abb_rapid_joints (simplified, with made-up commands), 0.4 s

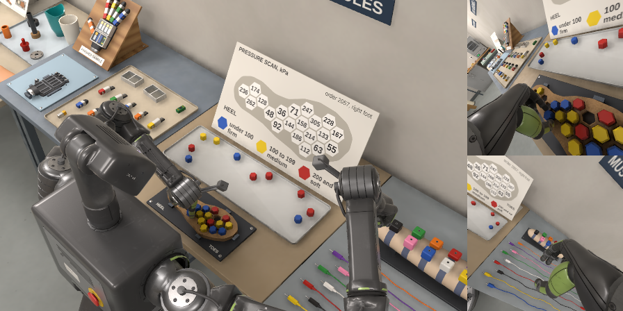R joints 109 73 -79 111 -90 94 -140, 423 -333 359, -18 3 -98, 98 -2 -18, 38, tips 15 21 124, 24 73 125, 6 73 125, -10 40 66, -21 39 59. L joints 72 36 -107 123 45 -109 152, 365 188 39, 0 0 -100, -50 -87 0, 10, tips 15 -28 124, 15 -64 126, 7 -44 70, -10 -41 61, -22 -40 55. Torso joints 467. Base. Camera -285 -708 1373, 48 51 -71, 70 -71 -4
T_ROB_R: MoveAbsJ [108.7,72.5,-79.1,111.3,-90.5,93.7,-139.5], v10, fine, tool0;
T_ROB_R: g_MoveTo 37.7;
T_ROB_R: Set_thumb [15.0,20.7,124.1];
T_ROB_R: Set_index [23.7,73.3,125.2];
T_ROB_R: Set_middle [6.3,73.4,125.4];
T_ROB_R: Set_ring [-9.6,40.0,65.6];
T_ROB_R: Set_little [-21.2,38.8,59.3];
T_ROB_L: MoveAbsJ [72.2,35.6,-107.3,122.6,45.3,-108.5,152.2], v10, fine, tool0;
T_ROB_L: g_MoveTo 10.4;
T_ROB_L: Set_thumb [15.1,-28.2,124.5];
T_ROB_L: Set_index [15.0,-63.6,125.9];
T_ROB_L: Set_middle [6.6,-43.5,69.6];
T_ROB_L: Set_ring [-9.7,-41.1,60.9];
T_ROB_L: Set_little [-21.6,-40.0,54.9];
Set_torso [466.7];
Set_base [0.0,0.0,0.0];

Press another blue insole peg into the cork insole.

T_ROB_R: g_MoveTo 37.6;
T_ROB_R: Set_thumb [15.0,20.8,124.1];
T_ROB_R: Set_index [23.5,73.9,125.0];
T_ROB_R: Set_middle [6.2,73.5,125.1];
T_ROB_R: Set_ring [-9.6,40.3,65.3];
T_ROB_R: Set_little [-21.0,38.9,59.0];
T_ROB_L: MoveAbsJ [72.2,35.4,-107.1,122.4,45.6,-108.6,152.2], v10, fine, tool0;
T_ROB_L: g_MoveTo 19.5;
T_ROB_L: Set_thumb [15.0,-22.7,124.5];
T_ROB_L: Set_index [15.0,-71.8,126.0];
T_ROB_L: Set_middle [6.6,-43.5,73.2];
T_ROB_L: Set_ring [-9.7,-40.5,65.0];
T_ROB_L: Set_little [-21.8,-39.9,58.3];
